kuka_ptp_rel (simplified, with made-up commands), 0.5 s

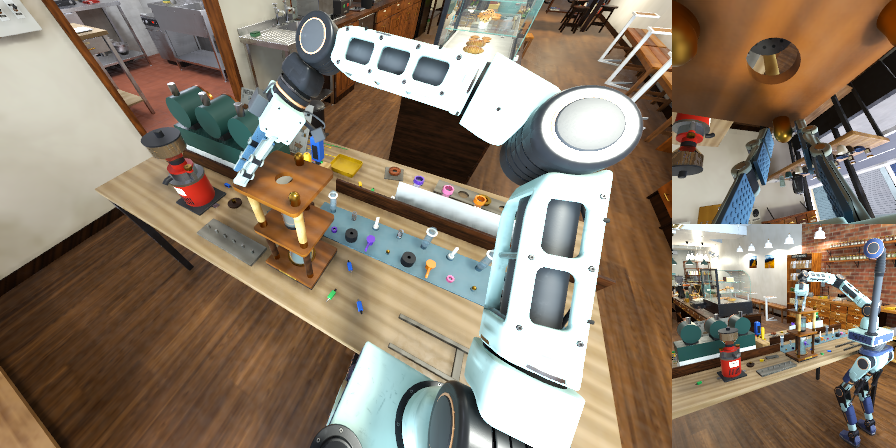R joints -6 55 89 82 -23 66 -53, 228 543 400, -47 48 -74, -71 -71 -1, 33. Torso joints 383. Base. Head 30 52. Camera -15 172 713, 54 31 -79, 49 -87 0

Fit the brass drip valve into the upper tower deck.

PTP_REL {A1 1.33, A2 -0.85, A3 1.19, A4 -2.14, A5 1.06, A6 3.19, A7 -0.79}
GRIP(35.7)
